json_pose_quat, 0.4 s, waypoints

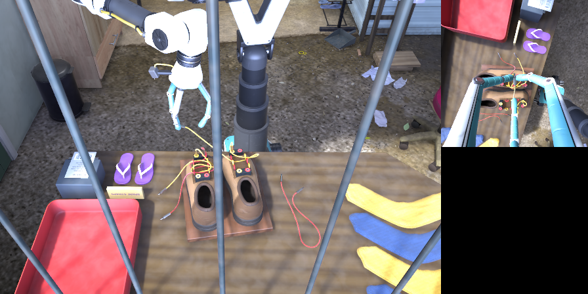R 488 -321 1095, 2 -20 -98, -90 42 -10, 39, tips 0 -8 200, 8 5 199, -52 30 200. Base. Camera 1298 -305 1835, -69 8 -72, 14 99 -2
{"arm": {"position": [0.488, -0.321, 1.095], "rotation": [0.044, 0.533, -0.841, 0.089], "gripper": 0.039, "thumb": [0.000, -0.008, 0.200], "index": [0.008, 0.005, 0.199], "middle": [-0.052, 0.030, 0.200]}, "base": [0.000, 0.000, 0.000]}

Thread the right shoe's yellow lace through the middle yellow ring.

{"arm": {"position": [0.487, -0.332, 1.109], "rotation": [0.051, 0.533, -0.839, 0.097], "gripper": 0.025, "thumb": [0.000, -0.005, 0.199], "index": [0.003, -0.001, 0.197], "middle": [-0.053, 0.030, 0.199]}}
